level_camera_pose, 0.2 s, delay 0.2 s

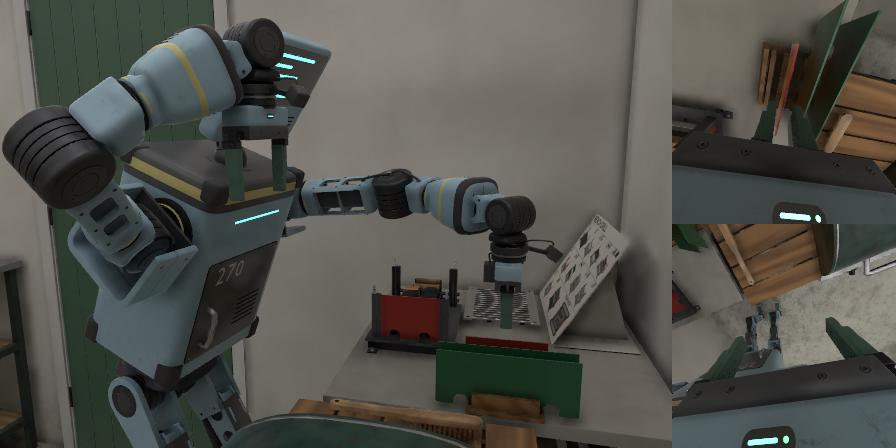R -118 90 823, 0 100 0, -41 0 -91, 110. L 327 378 1010, 0 100 0, -29 0 -96, 22. Base. Camera 532, 0 18 98, 100 2 0
R470523456500600500459500409110 L582594503500600500471500404022 B500500500

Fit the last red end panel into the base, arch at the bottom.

L582603502
